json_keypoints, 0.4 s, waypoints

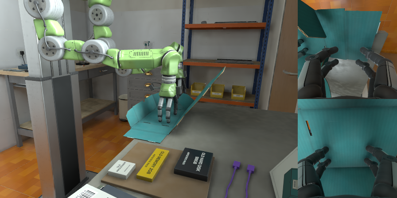R 556 -31 867, 1 0 -100, 0 100 0, 91, tips 18 -53 146, 18 53 146, -18 53 146, -18 -53 146. L 551 201 896, 20 -22 -96, 4 98 -21, 53, tips 19 38 147, 18 -30 146, -18 -31 146, -18 31 146. Base. Camera 806 -889 1189, -36 89 -27, 93 37 1
{"right": {"points": [555.0, -31.0, 986.8, 556.2, -86.2, 866.7, 556.5, 24.6, 866.9], "thumb": [17.9, -53.4, 146.4], "index": [18.4, 53.3, 146.0], "middle": [-18.4, 53.1, 146.2], "ring": [-18.4, -53.1, 146.2]}, "left": {"points": [526.6, 227.2, 1010.5, 552.4, 236.7, 888.2, 549.4, 165.9, 903.6], "thumb": [18.6, 38.2, 146.7], "index": [18.4, -30.4, 146.0], "middle": [-18.4, -30.7, 146.0], "ring": [-18.4, 30.8, 146.2]}, "base": [0.0, 0.0, 0.000]}

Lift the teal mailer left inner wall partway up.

{"right": {"points": [553.4, -31.8, 974.8, 552.7, -90.7, 854.9, 552.8, 26.7, 854.7], "thumb": [17.7, -52.6, 146.1], "index": [18.4, 59.6, 146.4], "middle": [-18.4, 53.5, 146.5], "ring": [-18.4, -60.0, 145.9]}, "left": {"points": [500.0, 301.1, 1004.2, 520.1, 289.6, 880.0, 518.5, 216.9, 911.8], "thumb": [18.6, 33.0, 147.3], "index": [18.4, -32.9, 146.9], "middle": [-18.4, -32.5, 147.0], "ring": [-18.4, 32.4, 147.1]}, "base": [-0.3, 0.0, 0.000]}
